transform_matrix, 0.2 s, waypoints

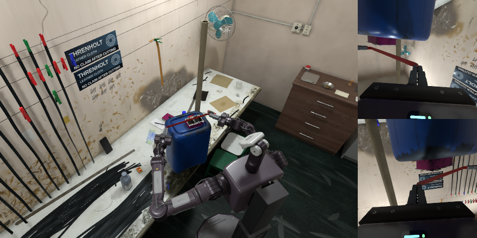R 608 -90 546, 82 57 -3, -57 82 1, 2. L 607 272 547, 82 -57 -2, 57 82 -2, 2. Base. Camera -425 662 1706, 65 -31 -69, -42 -91 1
right matrix: -0.031 -0.574 0.818 0.608 -0.005 0.819 0.574 -0.090 -0.999 0.014 -0.028 0.546; gripper: 0.002
left matrix: -0.026 0.565 0.824 0.607 -0.001 0.825 -0.566 0.272 -1.000 -0.015 -0.021 0.547; gripper: 0.002
base: 0.000 0.000 0.000

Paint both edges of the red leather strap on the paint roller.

right matrix: -0.004 -0.603 0.798 0.597 0.000 0.798 0.603 -0.092 -1.000 0.002 -0.003 0.557; gripper: 0.000
left matrix: -0.001 0.594 0.805 0.597 -0.003 0.805 -0.594 0.272 -1.000 -0.003 0.001 0.557; gripper: 0.000
